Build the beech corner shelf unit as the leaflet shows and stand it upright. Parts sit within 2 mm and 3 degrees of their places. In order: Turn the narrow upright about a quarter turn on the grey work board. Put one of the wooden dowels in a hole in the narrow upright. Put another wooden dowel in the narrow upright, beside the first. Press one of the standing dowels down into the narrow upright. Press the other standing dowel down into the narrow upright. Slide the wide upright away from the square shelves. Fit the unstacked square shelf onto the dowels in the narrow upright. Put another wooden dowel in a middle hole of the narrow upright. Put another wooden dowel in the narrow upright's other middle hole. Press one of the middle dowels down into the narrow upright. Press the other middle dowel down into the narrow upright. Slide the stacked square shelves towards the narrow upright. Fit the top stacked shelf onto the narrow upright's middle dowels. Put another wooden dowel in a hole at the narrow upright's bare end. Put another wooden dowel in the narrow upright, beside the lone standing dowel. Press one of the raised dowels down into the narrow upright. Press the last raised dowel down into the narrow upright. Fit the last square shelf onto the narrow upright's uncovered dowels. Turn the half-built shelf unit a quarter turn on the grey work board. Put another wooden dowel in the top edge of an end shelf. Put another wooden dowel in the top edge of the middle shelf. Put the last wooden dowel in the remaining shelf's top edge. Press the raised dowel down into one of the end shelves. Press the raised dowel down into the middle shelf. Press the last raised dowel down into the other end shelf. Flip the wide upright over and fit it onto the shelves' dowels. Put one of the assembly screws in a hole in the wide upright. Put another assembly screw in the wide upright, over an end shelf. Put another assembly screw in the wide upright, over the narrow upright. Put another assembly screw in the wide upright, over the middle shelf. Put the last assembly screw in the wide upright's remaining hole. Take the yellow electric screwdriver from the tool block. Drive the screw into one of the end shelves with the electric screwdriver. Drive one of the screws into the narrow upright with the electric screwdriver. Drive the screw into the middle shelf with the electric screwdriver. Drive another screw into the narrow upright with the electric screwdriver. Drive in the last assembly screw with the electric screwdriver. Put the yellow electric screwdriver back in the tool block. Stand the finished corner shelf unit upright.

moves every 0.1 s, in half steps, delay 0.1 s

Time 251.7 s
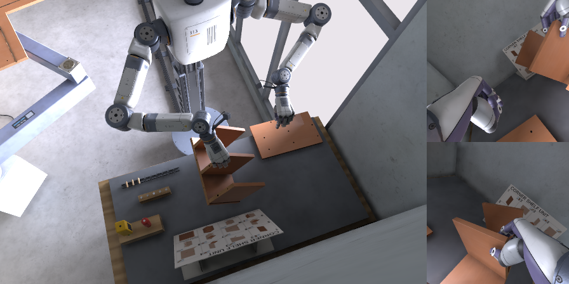C564 R511786367513599505550498413009t518534624i520560626m505556625r488552620l472554609e409746394 L574791410497591460483539590000t521456580i517452625m506456574r490460566l478461560e616733519

hold
hold
hold
hold
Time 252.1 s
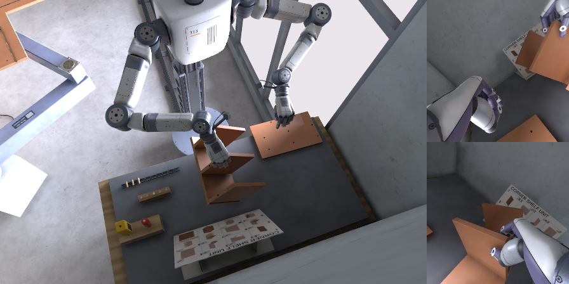C564 R511786367513599505550498413009t518534624i520560626m505556625r488552620l472554609e409746394 L574791410497591460483539590000t521456580i517452625m506456574r490460566l478461560e616733519

hold
hold
hold
hold
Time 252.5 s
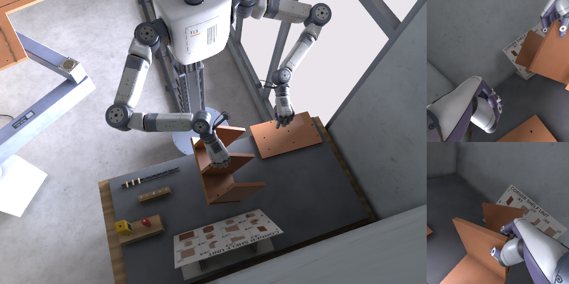C564 R511786367513599505550498413009t518534624i520560626m505556625r488552620l472554609e409746394 L574791410497591460483539590000t521456580i517452625m506456574r490460566l478461560e616733519

R500486503499480504500
R500486503496458510500
R499484501493448513500
R499486501493448513500e497476494
